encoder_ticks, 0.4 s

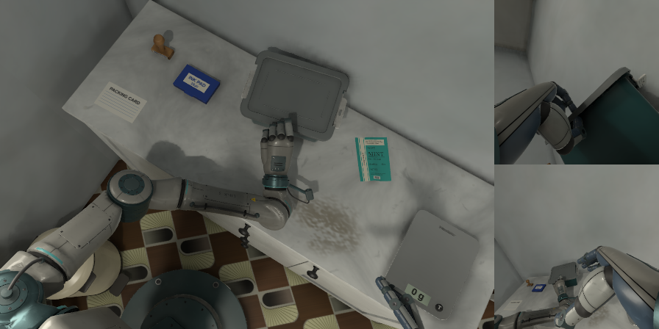R joints 150 107 71 129 99 73 -149, 403 -223 407, 10 83 -54, 99 -3 13, 93, tips 15 -10 122, 21 103 119, 4 105 123, -13 105 119, -28 101 98. L joints 61 11 88 66 -84 123 -117, 693 92 100, 78 55 -31, -25 -18 -95, 0, tips 18 -36 104, 19 -58 103, 7 -32 70, -8 -28 66, -17 -31 57. Torso joints 765. Camera 341 -68 1010, 22 17 -96, 62 -78 0
3749,3267,2861,3520,3170,2879,350,93,15,-10,122,21,103,119,4,105,123,-13,105,119,-28,101,98,2739,2177,3048,2795,1096,3452,720,0,18,-36,104,19,-58,103,7,-32,70,-8,-28,66,-17,-31,57,765

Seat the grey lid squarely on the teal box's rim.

3749,3268,2862,3520,3170,2880,350,93,15,-10,122,21,103,119,4,105,123,-13,105,119,-28,101,98,2737,2183,3047,2817,1083,3475,697,0,21,-57,88,23,-39,89,7,-32,70,-8,-29,63,-16,-30,58,765
